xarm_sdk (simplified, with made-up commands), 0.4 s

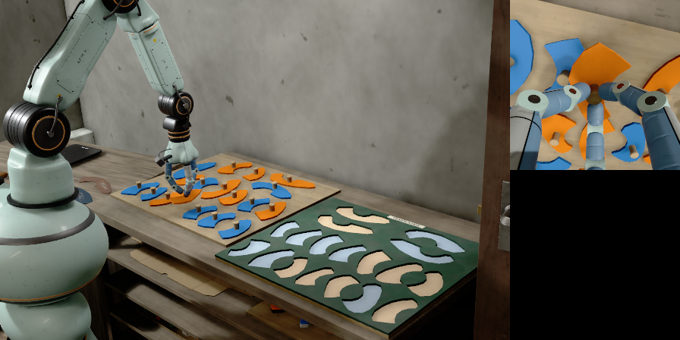R 391 -4 77, 1 0 -100, 32 95 0, 12, tips 0 -14 146, 11 6 146, -12 7 146. Base. Camera -696 -1478 817, 63 69 -36, 72 -69 -6
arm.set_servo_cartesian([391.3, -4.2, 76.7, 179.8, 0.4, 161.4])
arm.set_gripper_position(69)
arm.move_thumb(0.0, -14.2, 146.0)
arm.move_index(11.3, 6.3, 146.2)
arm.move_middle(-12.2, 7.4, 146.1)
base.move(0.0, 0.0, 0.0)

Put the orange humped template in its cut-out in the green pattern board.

arm.set_servo_cartesian([383.8, -107.3, 82.8, 180.0, 0.0, 133.8])
arm.set_gripper_position(0)
arm.move_thumb(0.0, -4.2, 142.0)
arm.move_index(-0.8, 0.3, 139.2)
arm.move_middle(-0.1, -0.6, 139.1)
base.move(-0.1, 0.0, 0.0)
